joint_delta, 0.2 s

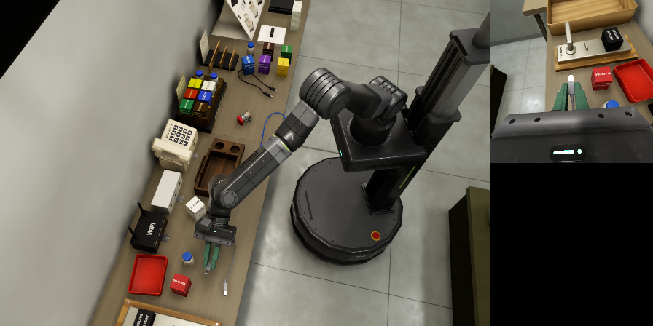R joints -32 58 51 49 38 115, 687 471 132, 26 72 -65, 92 -38 -5, 12. Torso joints 464. Base. Camera 627 832 1253, -6 -52 -85, -99 11 0

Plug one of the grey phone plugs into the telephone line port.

R523453596609441445491 B500500500
